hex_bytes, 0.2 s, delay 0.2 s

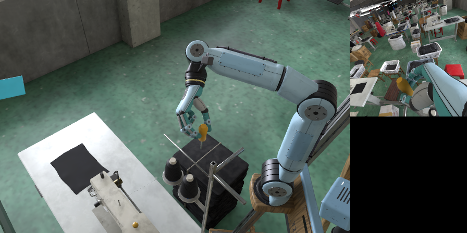R 77 696 570, 49 60 -64, -84 13 -52, 21, tips 15 29 123, 24 65 125, 6 65 125, -10 43 56, -22 42 51. Camera 1556, 0 74 67, 100 0 0

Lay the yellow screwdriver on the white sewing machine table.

54D8F97AD7AD6668E5F0E800800800800800800800800800800800800800800800
